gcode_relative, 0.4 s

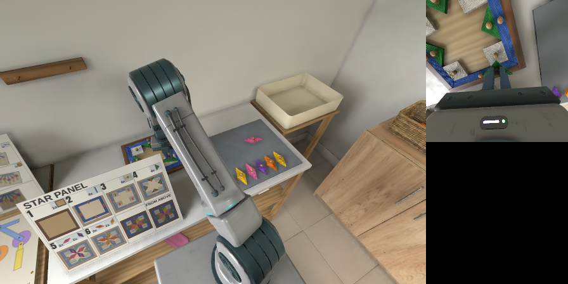R 581 66 76, 0 0 -100, -27 -96 0, 11. Base. Camera -5 117 798, 60 -28 -75, -43 -90 0

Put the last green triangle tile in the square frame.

G91 G1 X9.2 Y47.4 Z-5.6 A-0.3 B0.1 C14.3 S0.5
